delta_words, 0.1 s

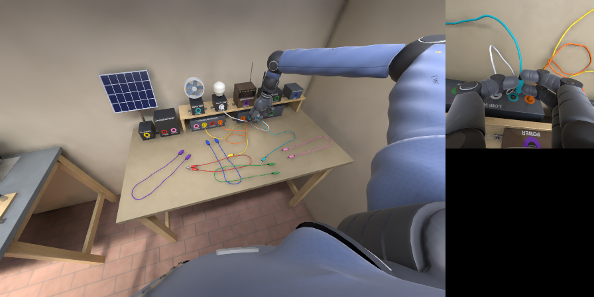R 227 613 774, -6 99 10, -92 -1 -39, 3, tips 0 -13 159, 15 11 159, -15 14 161. Base. Head -15 49. Camera 1566, 0 76 65, 100 0 0

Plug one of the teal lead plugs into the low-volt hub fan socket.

R left 9 down 15 away 39 cw 4 close 3t500525481i500481488m500477486 B500500500
